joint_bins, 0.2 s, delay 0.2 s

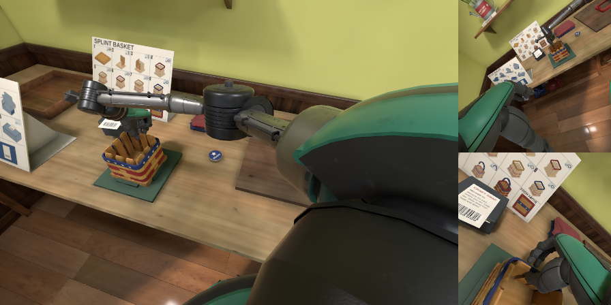R joints 76 17 -78 54 37 -90 98, 644 -190 117, -2 2 -100, 48 -88 -2, 13, tips 15 33 125, 24 61 126, 7 61 125, -10 42 58, -22 40 53. L joints -14 93 58 87 119 -103 -37, 361 457 487, 0 1 -100, -66 75 1, 96, tips 15 12 123, 21 -106 124, 4 -106 125, -13 -107 122, -28 -104 102. Torso joints 312. Base. Head -44 45. Camera 85 -56 568, 47 -49 -73, -69 -72 4

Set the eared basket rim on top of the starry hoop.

131 130 131 135 129 120 127 52 128 127 128 128 129 128 128 129 128 128 128 128 128 128 129 128 128 128 128 128 128 128 255 128 128 128 128 128 128 128 128 128 128 128 128 128 128 128 128 128 128 128 128 128
